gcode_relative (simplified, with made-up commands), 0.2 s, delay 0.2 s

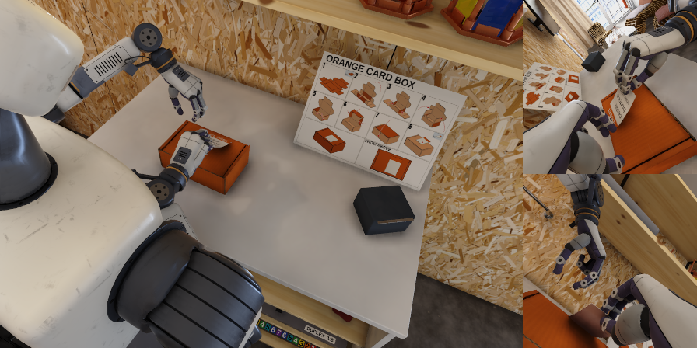R 499 111 136, 84 4 -54, 53 13 84, 0, tips 16 40 123, 24 52 125, 6 51 125, -10 43 56, -22 42 51. L 561 211 144, 0 -5 -100, -11 99 -5, 35, tips 15 -22 124, 23 -72 125, 6 -72 125, -10 -40 66, -21 -39 60. Base. Camera -32 -313 823, 58 27 -77, 50 -86 8

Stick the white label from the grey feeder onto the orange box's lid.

T1 G91 G1 X-1.6 Y0.7 Z-4.8
T2 G91 G1 X4.8 Y-25.6 Z-5.8 A0.8 B0.4 C0.0 S34.7
